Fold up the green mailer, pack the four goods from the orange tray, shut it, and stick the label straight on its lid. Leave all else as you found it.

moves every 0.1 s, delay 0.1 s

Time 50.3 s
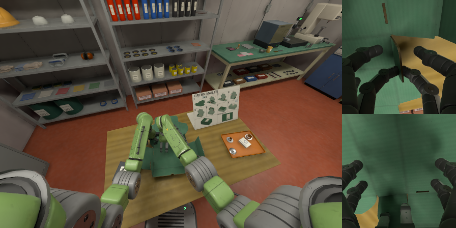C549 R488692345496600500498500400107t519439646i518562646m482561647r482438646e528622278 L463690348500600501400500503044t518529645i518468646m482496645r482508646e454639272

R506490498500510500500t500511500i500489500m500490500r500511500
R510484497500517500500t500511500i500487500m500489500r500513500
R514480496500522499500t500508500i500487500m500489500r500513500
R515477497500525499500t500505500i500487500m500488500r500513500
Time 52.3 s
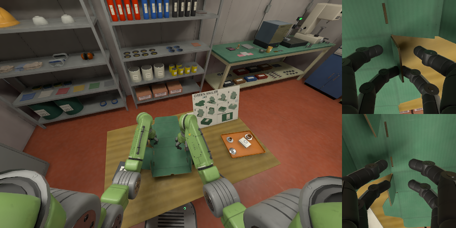C549 R522678333500600500400500501032t519476646i518524647m482524646r482476646e544627260 L463690348500600501400500503044t518529645i518468646m482496645r482508646e454639272

R501520499500501500500
R500516500
R500512500
R499506499
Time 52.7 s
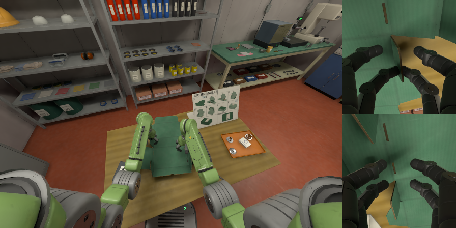C549 R522686333500600500400500503034t519475646i518525646m482525647r482475647e544629259 L463690348500600501400500503044t518529645i518468646m482496645r482508646e454639272

hold
hold
hold
hold
R497496502500496500500t500497500i500503500m500503500r500497500 L500503499
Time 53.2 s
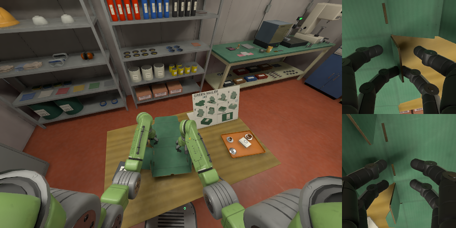C549 R522687333500600500400500503034t519475646i518525646m482525647r482475647e544630259 L463690348500600501400500503044t518529645i518468646m482496645r482508646e454639272

R493492505500491500500t500491500i500508500m500508500r500492500 L500500500
R488488508501485500500t500486500i500514500m500513500r500486500 L500500500
R485486509501482500500t500483500i500517500m500517500r500483500 L500500500
R484488508500480501500t500482500i500518500m500518500r500482500 L500500500501500500500
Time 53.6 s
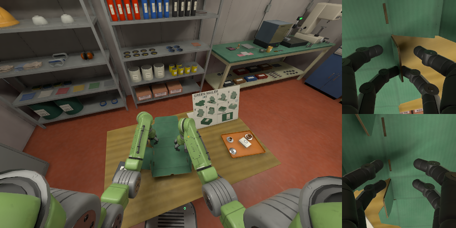C549 R519683335500600500401500488054t519465646i518535647m482534647r482465647e542627262 L463690348500600499400500503044t518529645i518468646m482495645r482507646e454638272

R484491506500479501500t500482500i500519500m500519500r500481500
R484495505501479501500t500485500i500516500m500516500r500484500 L500501503
R485497504501479500500 L500500507
R485498504501479500500m500505499 L501500513
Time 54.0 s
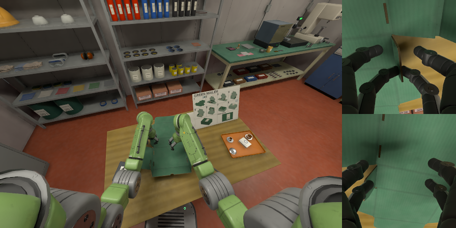C549 R512680338499600501409499459096t519443647i518556647m482556647r482444647e540625266 L463690349500600500400500503044t518529645i518468646m482496645r482507646e454638274

R486498503500479501500 L501500516
R485499503500479501500 L501500518
R486500503501479501500 L501500517
R486500502501479501500 L501500517
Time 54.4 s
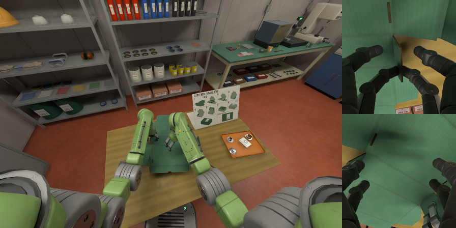C549 R506680340498600501426499433101t519441647i518558647m482558646r482442647e537623269 L464690356500600500400500503044t518529645i518468646m482496645r482507646e455635281

R486500501500479501500 L502500517
R486500502501479500500 L502500518
R486501502501480500500 L501500518
R485501502501480501500e493494507 L501500517
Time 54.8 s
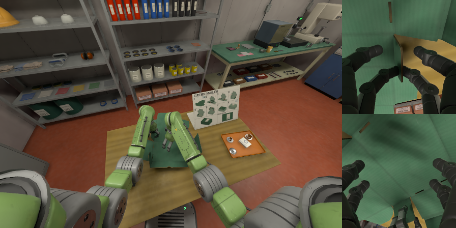C549 R500680341498600501450500414101t519441647i518558647m482559646r482442647e535622271 L464690364500600500400500503044t518529645i518468646m482496645r482507646e456632288

R486501502500479501500e493492507 L501500516
R486502502500479501500 L501500513
R486505502501479501500 L501500510
R486511502501481501500 L501500505
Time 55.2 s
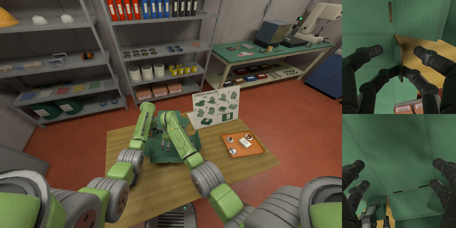C549 R494681342497600500477499403101t519441647i518558647m482559646r482442647e532620274 L464690370500600500400500503044t518529645i518468646m482496645r482507646e456629294

R489518502501483500500
R493520501501490500500
R498519499
R500512499500500501500
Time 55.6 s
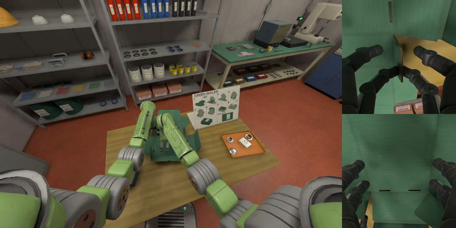C549 R490689343497600500497500400101t519441647i518558647m482559646r482442647e530622275 L465690371500600500400500503044t518529645i518468646m482496645r482507646e457629294

hold
hold
hold
R504506500500499500500 L501500499
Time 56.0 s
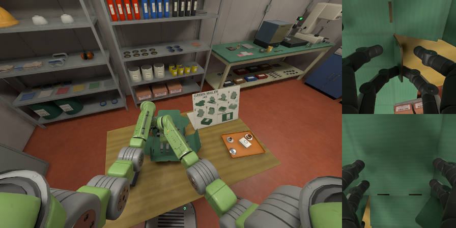C549 R490691343496600500497500400101t519441647i518558647m482559646r482442647e530622276 L465690371500600500400500503044t518529645i518468646m482496645r482507646e456629294

R508513502500497500500 L502500499500499500500
R509519503501497500500 L504500499500498500500
R509522503501497500500 L505500499
R506522502 L506500499500498500500
